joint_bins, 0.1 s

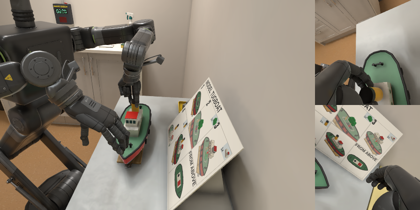R joints 98 62 -84 118 73 -69 41, 473 -218 213, 0 0 -100, 95 32 0, 82, tips 15 -2 124, 21 95 125, 4 95 125, -12 96 122, -28 96 106. L joints 103 22 -97 98 110 -104 -149, 404 86 160, 17 -18 -97, 68 -69 25, 24, tips 16 -27 124, 24 -66 125, 7 -66 125, -10 -43 55, -22 -42 51. Torso joints 271. Base. Camera 734 -539 552, -30 82 -49, 93 37 3

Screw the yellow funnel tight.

128 128 128 128 128 128 128 217 128 128 128 128 128 128 128 128 128 128 128 128 128 128 128 128 128 128 128 128 128 128 26 128 128 128 128 128 128 128 128 128 128 128 128 128 128 128 128 128 128 128
